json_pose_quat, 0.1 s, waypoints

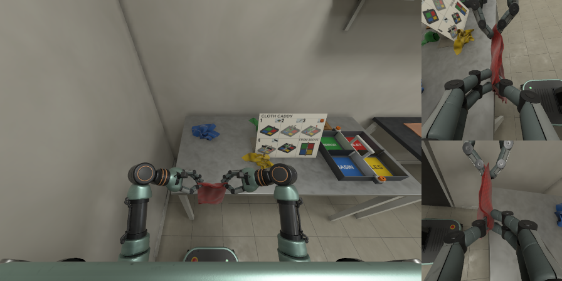R 391 -66 1039, 18 73 -66, 97 -1 26, 0, tips 0 -7 146, 12 6 148, -12 5 147. L 391 53 1039, 17 -74 -66, -97 1 -26, 0, tips 0 10 147, 12 -8 148, -12 -4 147. Base. Head 0 49. Camera 131 0 1610, 66 0 -75, 0 -100 0
{"right": {"position": [0.391, -0.066, 1.039], "rotation": [0.194, -0.610, -0.678, -0.363], "gripper": 0.000, "thumb": [0.000, -0.007, 0.146], "index": [0.012, 0.006, 0.148], "middle": [-0.012, 0.005, 0.147]}, "left": {"position": [0.391, 0.053, 1.039], "rotation": [0.199, 0.604, -0.681, 0.364], "gripper": 0.000, "thumb": [0.000, 0.010, 0.147], "index": [0.012, -0.008, 0.148], "middle": [-0.012, -0.004, 0.147]}, "base": [0.000, 0.000, 0.000], "head": [0.000, 0.849]}

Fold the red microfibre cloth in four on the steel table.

{"right": {"position": [0.403, -0.064, 0.998], "rotation": [0.194, -0.607, -0.678, -0.366], "thumb": [0.000, 0.016, 0.133], "index": [0.012, -0.014, 0.138], "middle": [-0.012, -0.012, 0.139]}, "left": {"position": [0.403, 0.052, 0.997], "rotation": [0.195, 0.601, -0.684, 0.364], "gripper": 0.001, "thumb": [0.000, -0.017, 0.133], "index": [0.012, 0.012, 0.138], "middle": [-0.012, 0.013, 0.138]}, "base": [0.000, 0.000, -0.001], "head": [-0.011, 0.855]}
